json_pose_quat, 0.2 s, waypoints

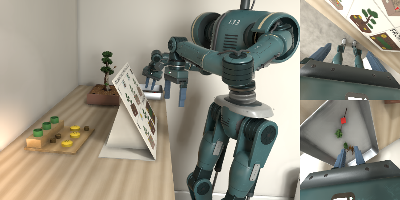R 187 -582 914, 1 -35 -94, 72 -64 25, 27. L 360 58 1019, 0 0 -100, 0 -100 0, 110. Base. Camera 895 1039 1317, -39 -88 -26, -92 39 5
{"right": {"position": [0.187, -0.582, 0.914], "rotation": [0.165, 0.904, 0.389, -0.066], "gripper": 0.027}, "left": {"position": [0.360, 0.058, 1.019], "rotation": [0.000, -1.000, 0.000, 0.000], "gripper": 0.110}, "base": [0.000, 0.000, 0.000]}

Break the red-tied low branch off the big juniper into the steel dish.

{"right": {"position": [0.222, -0.564, 0.932], "rotation": [0.213, 0.899, 0.382, -0.022], "gripper": 0.037}, "left": {"position": [0.360, 0.059, 1.019]}}
